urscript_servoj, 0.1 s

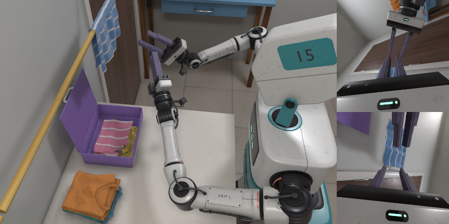R joints 88 85 -104 106 -92 -52 75, 570 -390 311, 77 26 58, -61 0 80, 50. L joints 75 -3 -81 74 -90 -16 60, 524 -308 287, 31 -88 35, 32 -25 -91, 16. Torso joints 206. Base. Camera 337 663 1054, 9 -66 -74, -99 -13 0
servoj([1.5324, 1.4785, -1.8192, 1.8526, -1.5971, -0.9003, 1.3019]) # right
rq_move(156) # right
servoj([1.3116, -0.0534, -1.4079, 1.2966, -1.5771, -0.2743, 1.0403]) # left
rq_move(224) # left
set_torso([0.206])
set_base([0.000, 0.000, 0.0000])

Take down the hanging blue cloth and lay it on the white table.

servoj([1.6126, 1.4272, -1.9359, 1.8056, -1.5983, -1.0024, 1.3005]) # right
servoj([1.2286, -0.0735, -1.3363, 1.2898, -1.5982, -0.3502, 0.8967]) # left
rq_move(156) # left
